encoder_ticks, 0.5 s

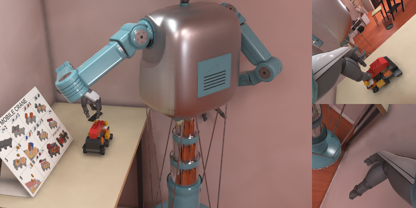R joints -50 14 -4 122 -2 -52 -10, 93 -275 -11, -28 -30 -91, 87 33 -38, 96, tips 15 -12 123, 21 106 124, 4 106 125. L joints -7 64 -9 112 -86 97 69, 216 359 157, -1 0 -100, 72 70 -1, 16, tips 15 -26 126, 15 -71 128, 6 -44 74. Torso joints 436. Base. Camera -1194 1030 982, 72 -52 -45, -59 -81 -1
1475,2209,1999,3440,2021,1456,1932,96,15,-12,123,21,106,124,4,106,125,1969,2780,1945,3325,1065,3157,2829,16,15,-26,126,15,-71,128,6,-44,74,436,0,0,2048

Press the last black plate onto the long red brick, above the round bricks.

1475,2209,1999,3440,2021,1456,1932,96,15,-12,123,21,106,124,4,106,125,1969,2780,1945,3325,1065,3157,2829,72,15,12,123,15,-106,124,6,-43,75,436,0,0,2048
